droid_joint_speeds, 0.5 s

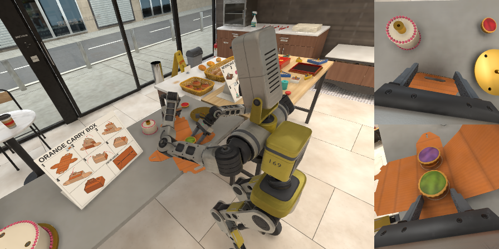R joints 48 35 -63 113 -118 58 -4, 425 15 17, 24 67 -70, 94 -34 0, 66. L joints 75 13 -58 74 -128 90 29, 602 38 121, 42 -15 -89, -34 -94 -1, 88. Torso joints 318. Base. Camera -196 607 781, 60 -53 -60, -71 -70 -10

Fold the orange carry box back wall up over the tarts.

[0.00, 0.00, 0.00, 0.00, 0.00, 0.00, 0.00, 0.40, -0.08, 0.40, 0.11, 0.93, 0.22, 0.38, 0.42, 0.07, -0.002, 0.000, 0.000, 0.000]
